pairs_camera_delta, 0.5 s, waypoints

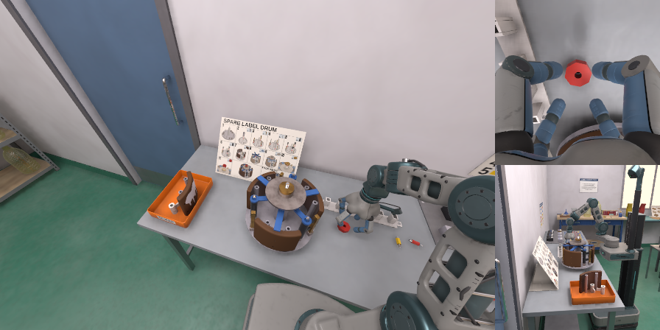R 410 220 721, 0 70 71, -94 23 -24, 60, tips 0 -40 158, 39 0 157, 0 39 157, -39 0 157. Base. Camera 740, 0 -70 -71

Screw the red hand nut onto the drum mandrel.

position x=-1 y=+22 z=+22 rotation rx=+0.0 ry=+1.0 rz=+1.0 grip=+1 thumb thumb_x=+0 thumb_y=+1 thumb_z=+0 index index_x=+1 index_y=+0 index_z=+0 middle middle_x=+0 middle_y=+1 middle_z=+0 ring ring_x=-1 ring_y=+0 ring_z=+0 | base forward=+0 left=+0 turn_left=+0.0
